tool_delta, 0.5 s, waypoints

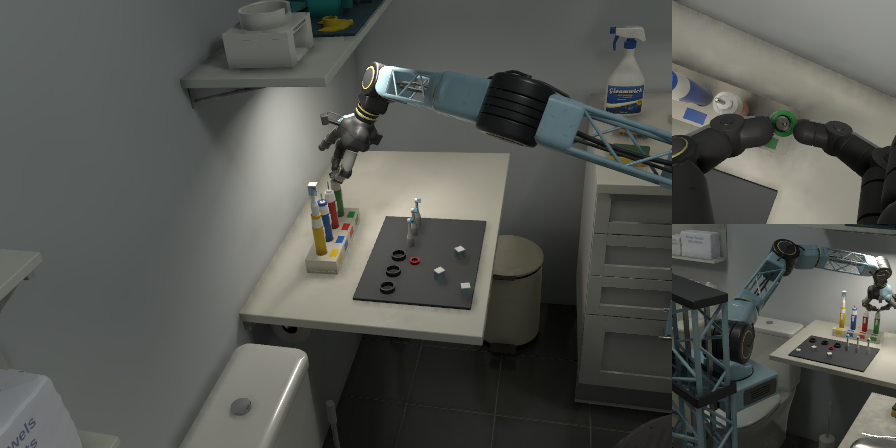R -100 805 1551, -52 85 6, -5 -10 99, 16, tips 0 -21 158, 30 112 167, 0 18 160, -30 110 168. Base. Camera 1800, -6 52 85, 99 12 0

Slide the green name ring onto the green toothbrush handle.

R498500503500500500485t500502499i500504497m500497499r500500500 B500500500
